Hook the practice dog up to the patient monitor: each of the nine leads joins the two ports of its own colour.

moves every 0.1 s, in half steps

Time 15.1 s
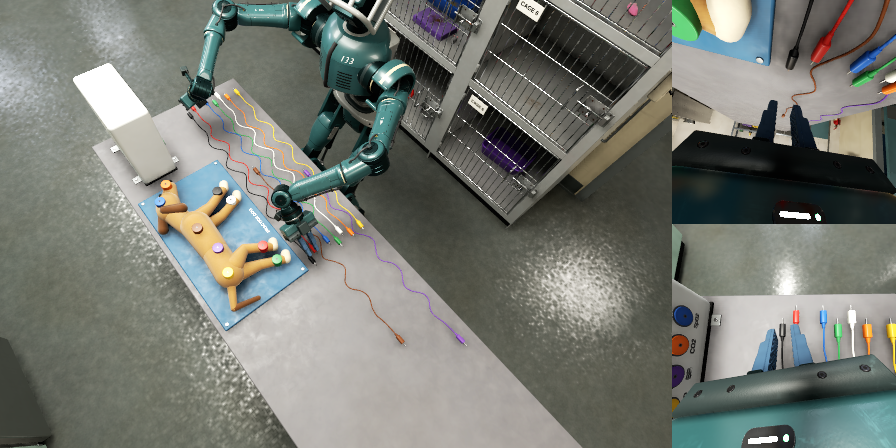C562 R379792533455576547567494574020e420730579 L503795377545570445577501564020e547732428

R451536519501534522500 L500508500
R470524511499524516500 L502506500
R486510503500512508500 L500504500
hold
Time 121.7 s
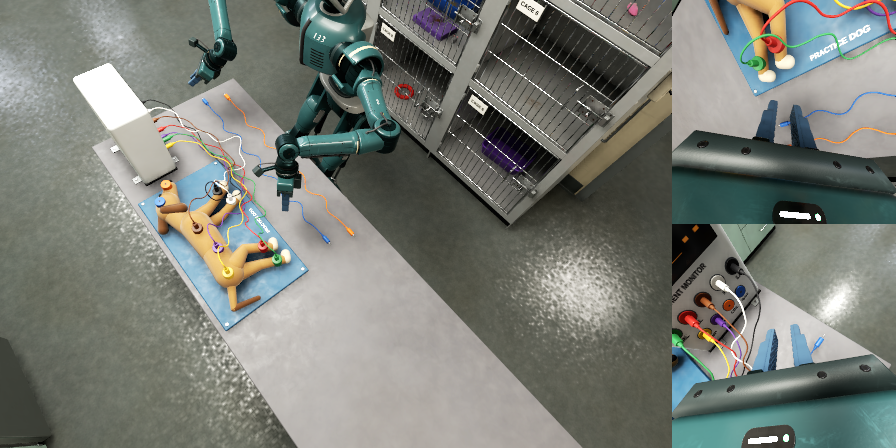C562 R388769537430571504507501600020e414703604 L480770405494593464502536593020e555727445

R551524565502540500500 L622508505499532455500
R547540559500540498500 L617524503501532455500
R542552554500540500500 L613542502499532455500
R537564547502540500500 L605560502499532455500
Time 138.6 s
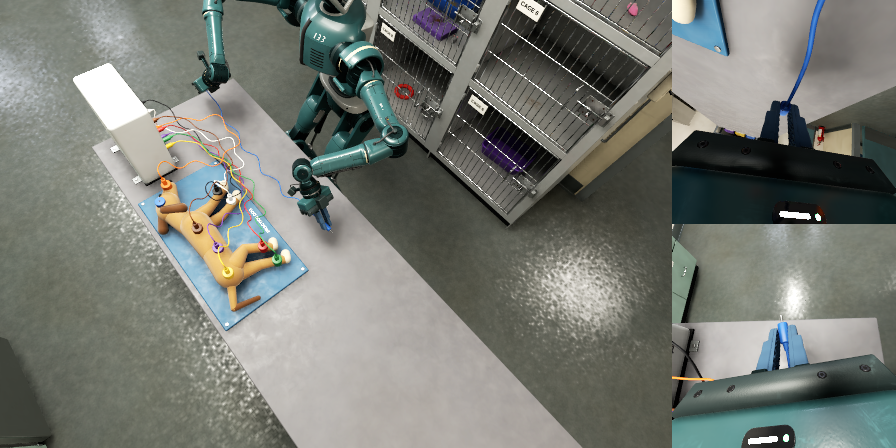C562 R387788554444571543560500580013e412713596 L514788399537579451567514573013e565734447

R494406493504452501500 L495410503504472538500
R497434495502460500500 L496436501502476530500
R497462497502472500500 L496464501501482522500
R497482497 L498484500501490512500
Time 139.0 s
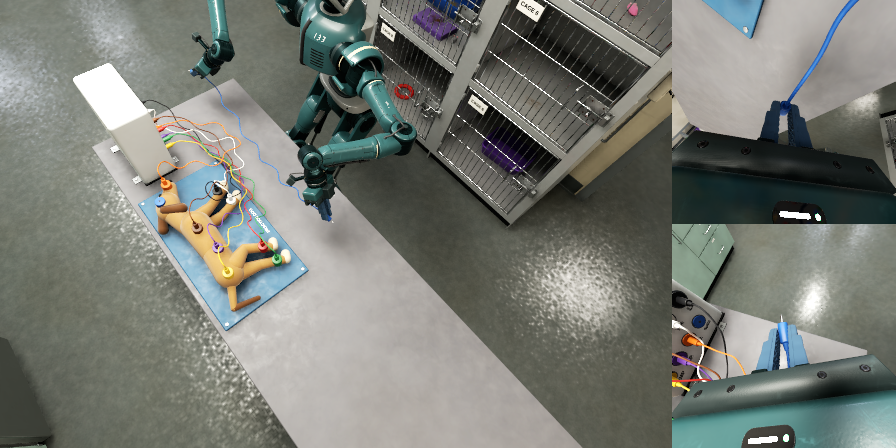C562 R386773553433570526535498594013e414703607 L513773399525588459549525584013e570733449

R500494498500496500500
R500500500
hold
hold
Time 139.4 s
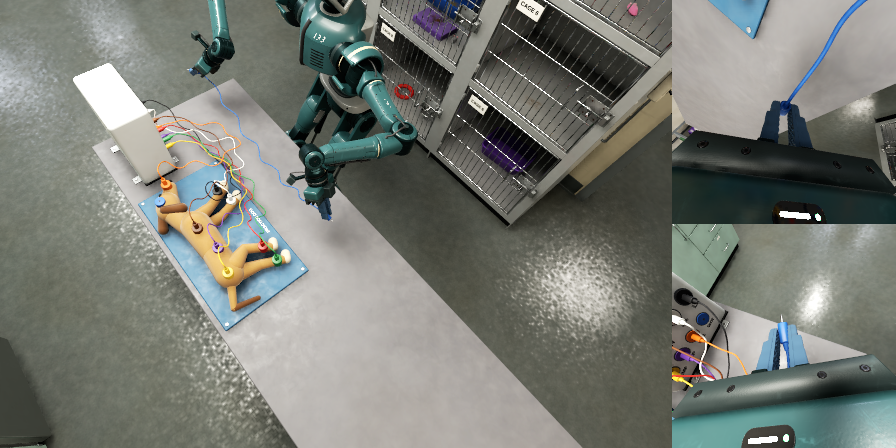C562 R386772553433570525533498594013e414703607 L513772399524588459547526584013e570733449

B500500497
B501497484
B503493466
B504490453
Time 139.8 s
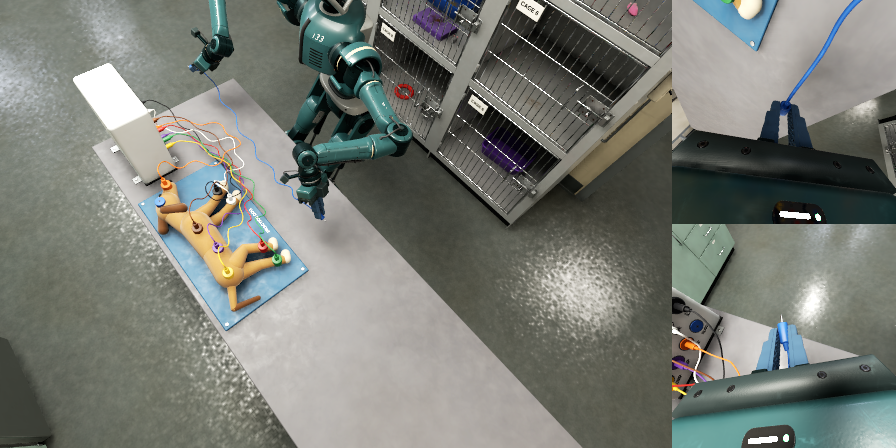C562 R384771560434569528537498593013e414703613 L504773401522588458551526582013e563733448

B504489452
L500500500 B503491462
B501496482
hold
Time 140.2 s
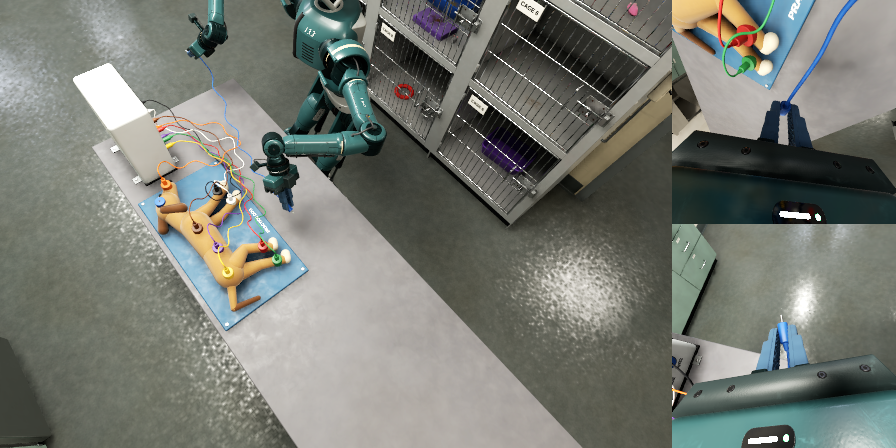C562 R380772578437570535547499588013e416703627 L482772407518588456560526576013e546733447

hold
hold
hold
hold
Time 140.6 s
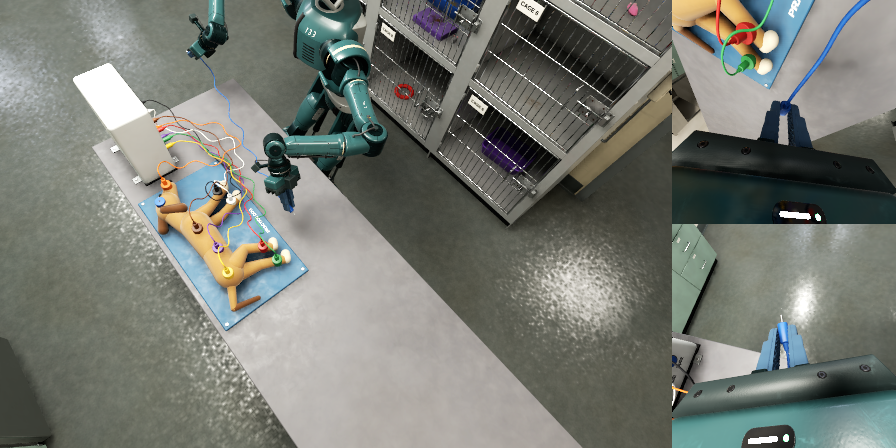C562 R380772577437570535547498588013e416703627 L483773406518588456559526576013e547733447

hold
hold
hold
R500500498500498500500 L496500501500498502500
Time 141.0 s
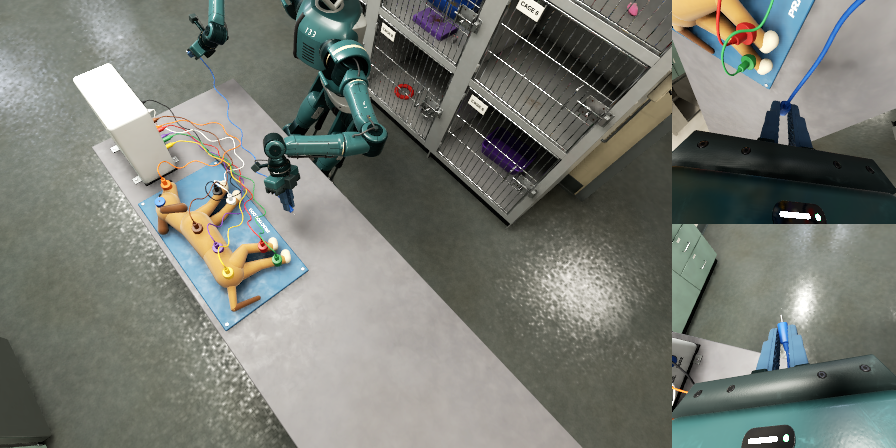C562 R380772577437570535547498588013e416703627 L483773406518588456559526576013e546733447

R496502489500492500500 L482500504502494508500
R488506474500484500500 L461500508504488518500
R479512449500472500500 L421500515506478529500
R470516429502464500500 L386500520508472537500
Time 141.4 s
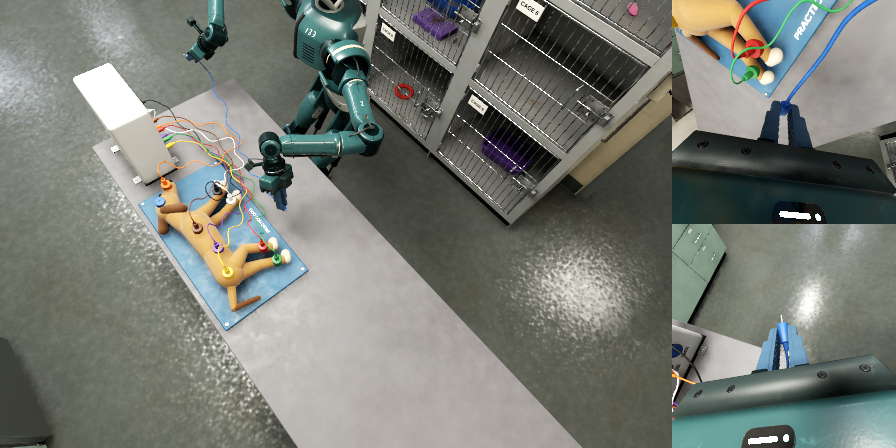C562 R378773571434570527537498593013e416704625 L474772408510591460548531582013e542732446

R466518419502460500500 L368500524509470541500
R466520417500458500500 L366500525510468545500
R468520417500458500500 L368498524510468545500
R468518419500460500500 L368496524509470543500e429490505
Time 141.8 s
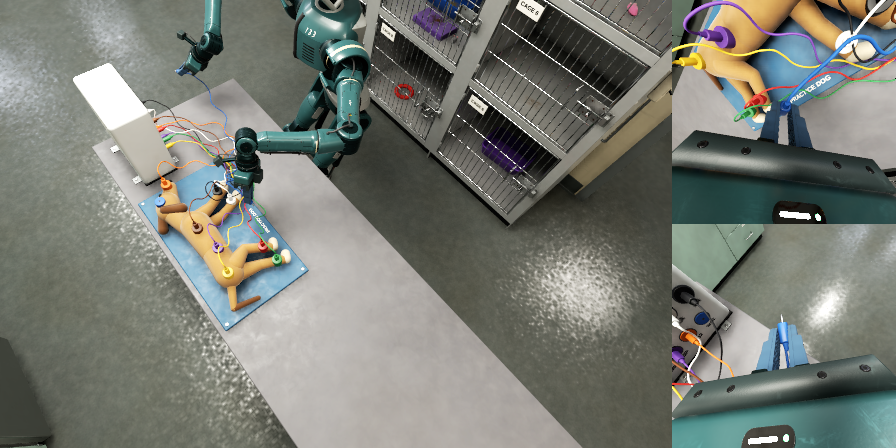C562 R371777554429570508508497600013e415708618 L446772413490594467518534592013e525730445

R468518417500460500500 L366496525509470543500
R468520417500460500500 L368496522509468543500
R468522419500458500500 L368498522509468543500
R465520422500458500500 L369500520507468543500
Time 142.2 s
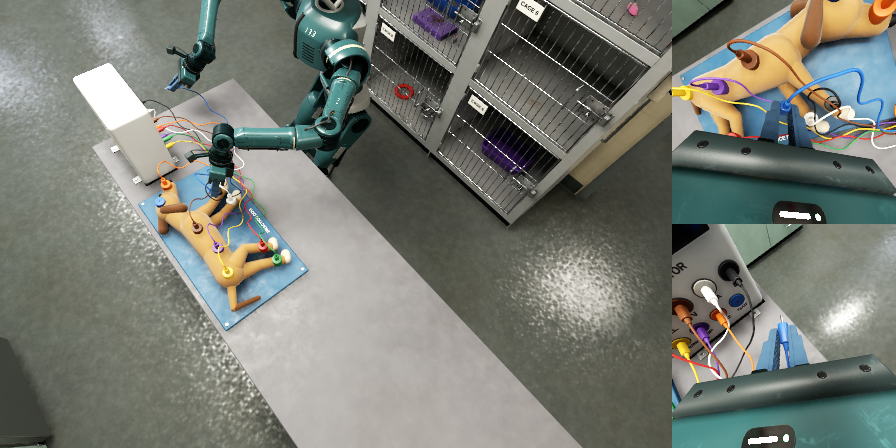C562 R365781539429570491484496599013e414714612 L422771418472591469490529595013e510729447

R459520425500458500500 L367506520508468545500
R456522430500460500500 L371514519507468543500
R457522442500460500500 L385518516507468543500
R457522454500462500500 L401516513507470543500
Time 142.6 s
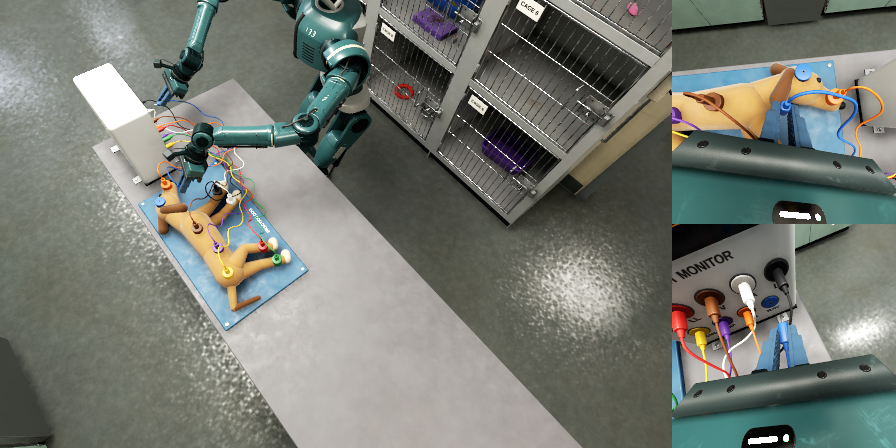C562 R356787522437571469452496588013e413722607 L392774423451580466458513590013e494733453

R469516468500468500500 L428512509506476536500
R479508480500478500500 L456506505503482526500
R492502491500488500500 L482502500503490514500
hold
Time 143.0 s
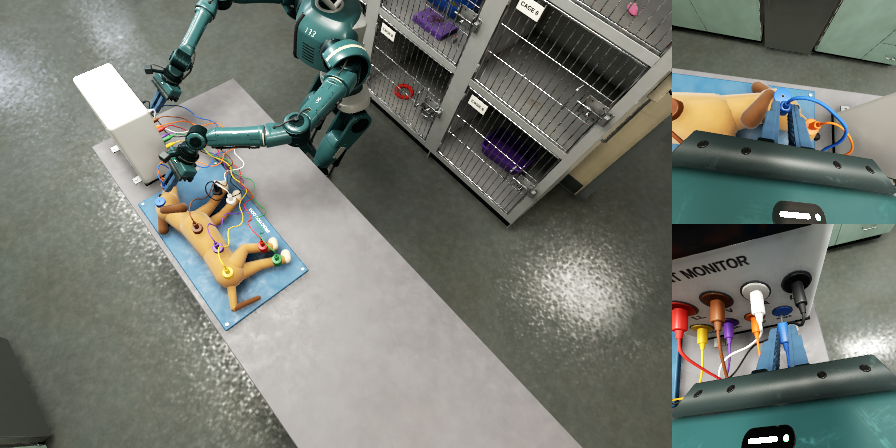C562 R351789517444571458437496578013e413728605 L381775424441571461445500583013e488737456

L500500500
L500500500
hold
R498510500 L492500493
R496526499 L478504484
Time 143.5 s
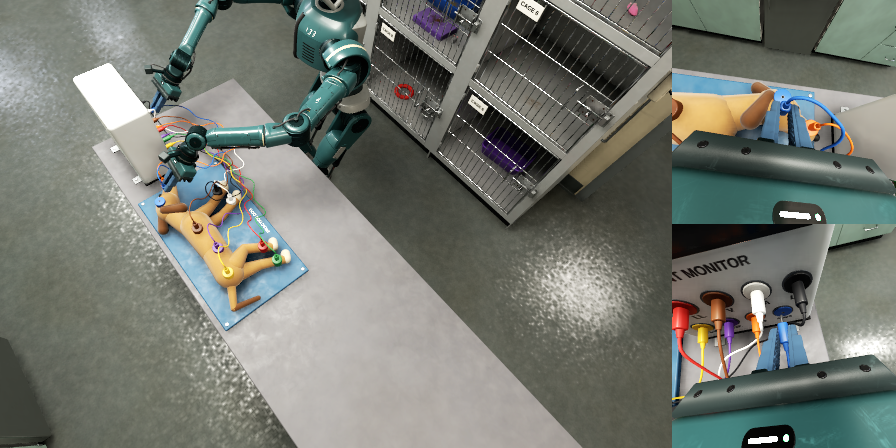C562 R351790517444571458437496578013e413728605 L381775423441571461445500583013e488737457

R493540495 L467510478
R488546492 L462514477498500500500
R486536491 L472516482
R485518489 L486516491
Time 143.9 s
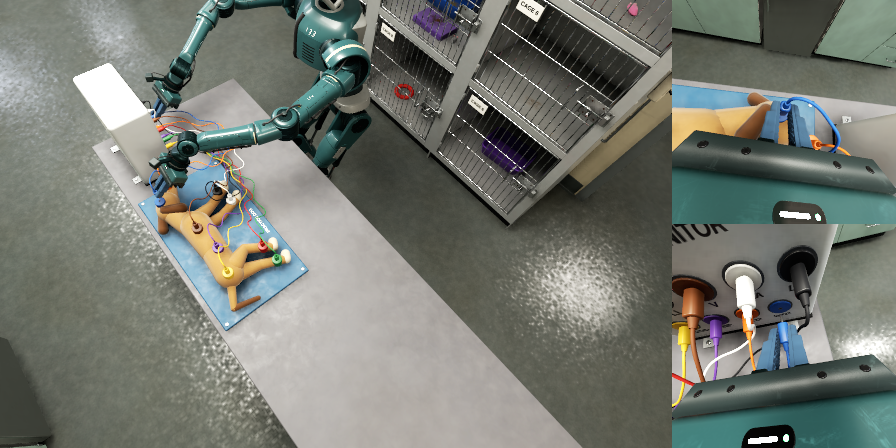C562 R349797516444572458437496578013e414734602 L374778420441571461445500583013e478739464

R490502490 L497514497
R490498492 L502514498
R490500492 L500516500
R488500490 L500516500
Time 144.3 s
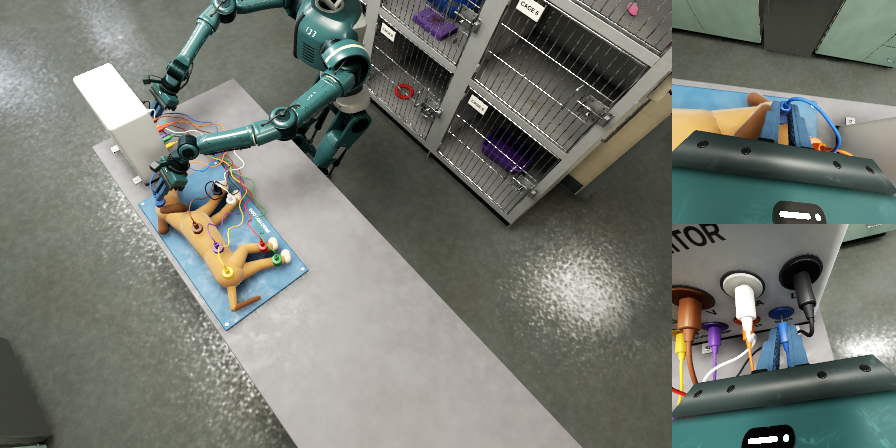C562 R347798514444572458437496578013e415737598 L373781419441570461445500583013e477740464

L500514500
R495498495
hold
hold
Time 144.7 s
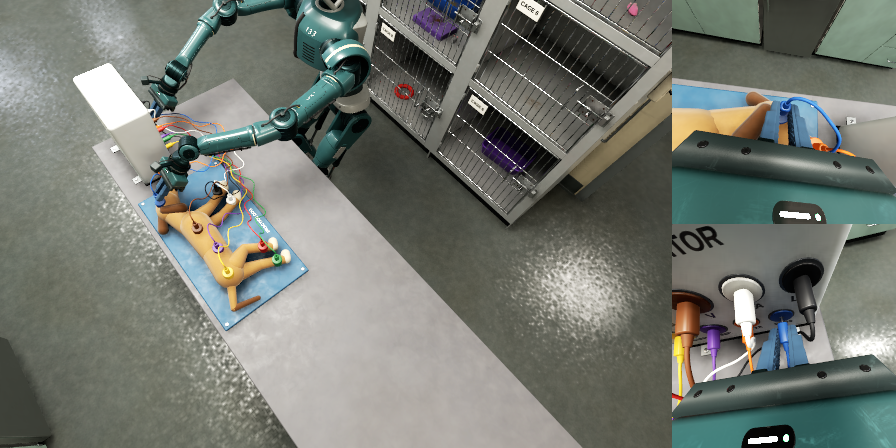C562 R346799514445572459437496578013e416738597 L373782419440570460445500583013e477741464

R490498492 L500518500
R485498487 L500528500
R480496484 L500538500
R480496484 L500542500
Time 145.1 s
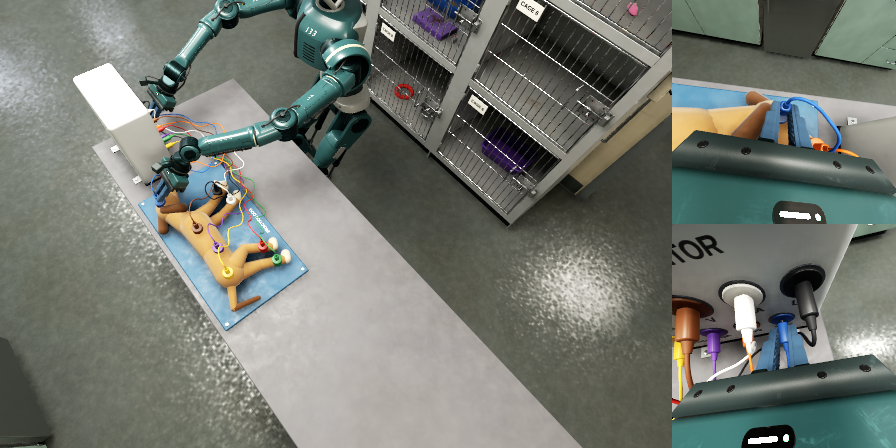C562 R345799513445573459437496578013e417740594 L373783419440569460445500583013e478742464

R477496480 L500550498
R475496481 L500550498
L500548500
L500544500
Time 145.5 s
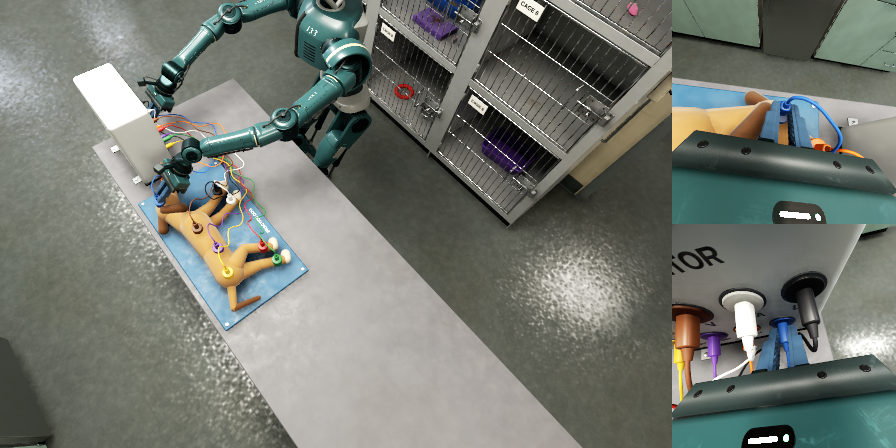C562 R344799512446574460437496578013e419743590 L373784419438567459445500583013e478743465

R488496490 L500526500
R495498495 L500508500
R497498497 L500504500
hold
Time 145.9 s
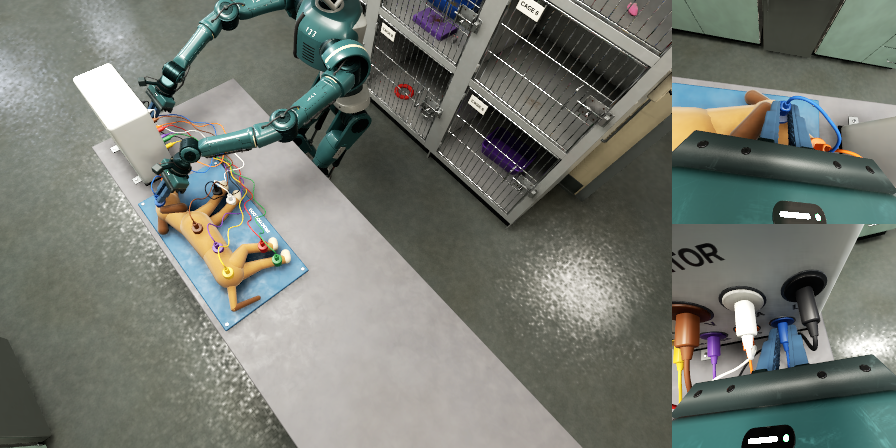C562 R344799512445573459437496578012e417740594 L373784419440570461445500583013e478742464

hold
R500498498 L500500500
R502498500 L500496500
hold
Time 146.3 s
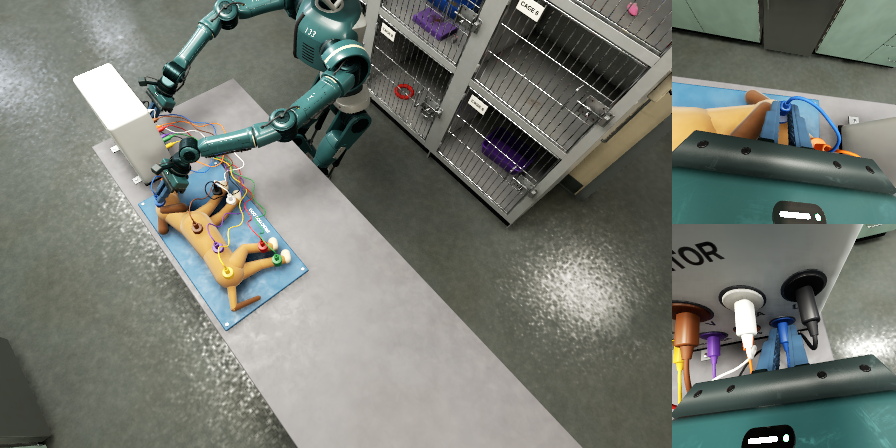C562 R344799512444572459438496578012e417740594 L373784419441570461445500583013e478742464

hold
R502498500500500500510 L500496500500500500510
R502498500500500500507 L500496500500500500507
R500500502
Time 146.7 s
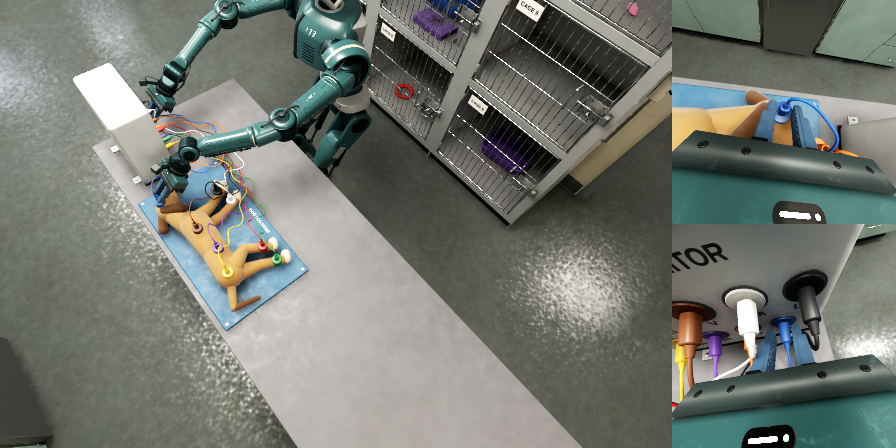C562 R345798512444572459437496578021e417739594 L373784419441570461445500583020e477742465

hold
R500500502 L502500502
R505492505 L511488506
R512482510 L523474513e536478468
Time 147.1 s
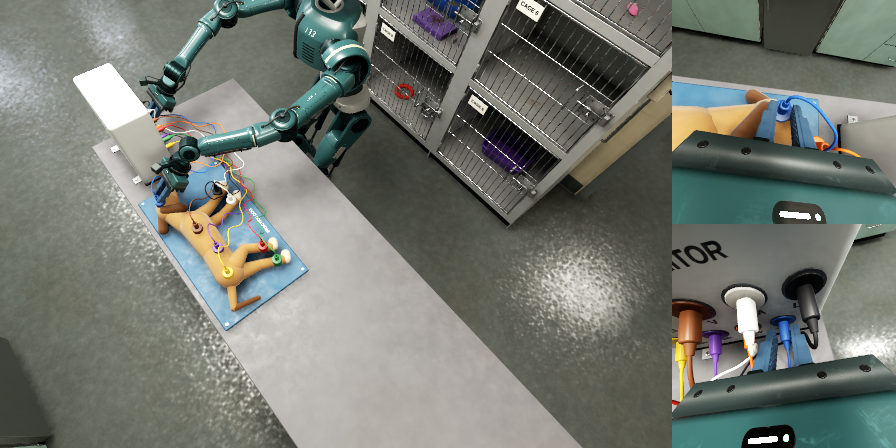C562 R345798513444572459437496578019e416738596 L374783419441571461445500583020e479741463

R525468519 L543460530
R537458529 L563450544
R544452535e488426558 L578452559
R552456540e492430559 L588466569
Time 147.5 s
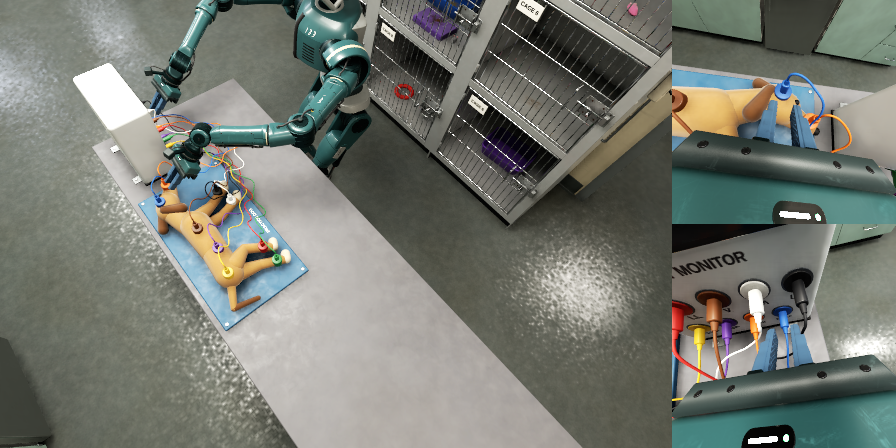C562 R351791517444572459438496578019e413727606 L384775426441570461445500583020e494735453

R557462545 L596484576
R561468548 L599494579
R562472550 L597494581
R562476552 L599494581
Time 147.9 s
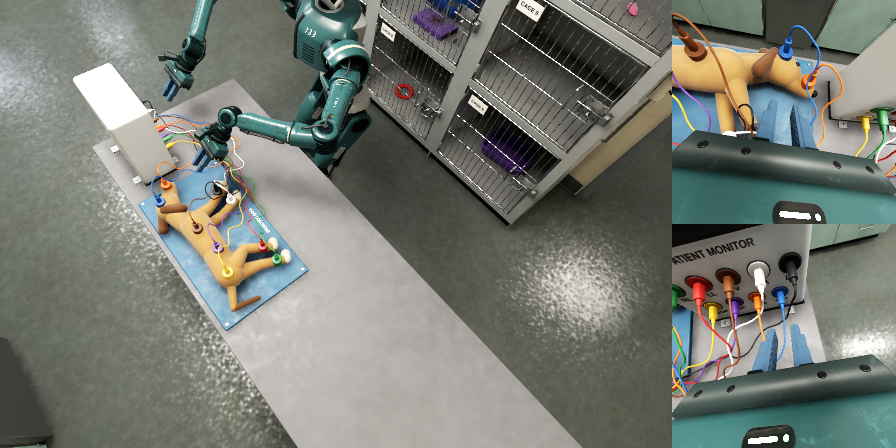C562 R363782527443571458438496578019e412715619 L404772442441570461445500583020e512734446

R562476552 L599496581e563494490
R562476550 L597498581
R564476550 L597496581
R562476550 L597496579
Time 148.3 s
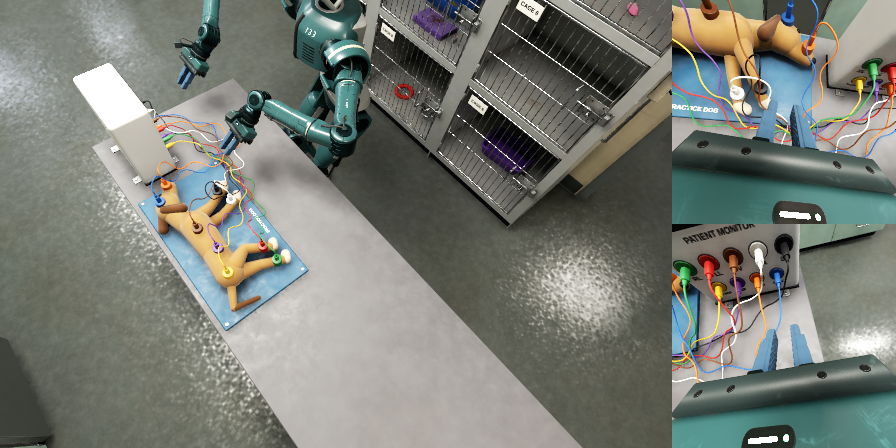C562 R377776539443571458437496578019e414709632 L428771462441570461445500584020e525733445

R557476547 L592498574
R552480542 L582498566
R540484532 L560498551
R525490521e510484516 L530500526
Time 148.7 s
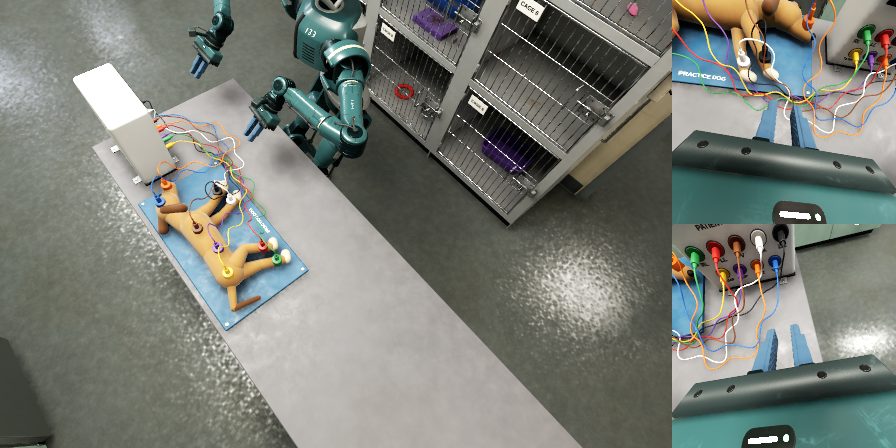C562 R388771548443570458437495578019e416705641 L445770475441570461445500584020e532734445

R512496510e507488505 L508500509
R505500503e502496500
hold
hold
